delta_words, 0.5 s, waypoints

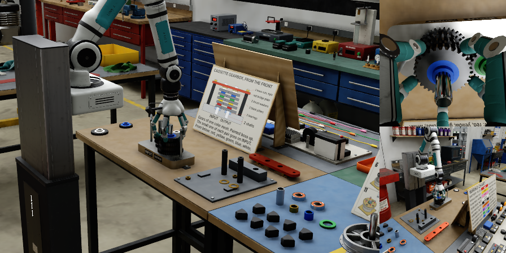R -64 721 2134, 0 100 0, 36 -1 93, 82, tips 0 -49 146, 47 -15 146, 29 40 146, -28 39 146, -46 -15 146. Base. Camera 817, 0 31 95, 100 -2 0

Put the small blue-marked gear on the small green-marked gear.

R up 19 tipnear 1 close 6t500503500i496501500m498497500r502498500l502501500 B500500501
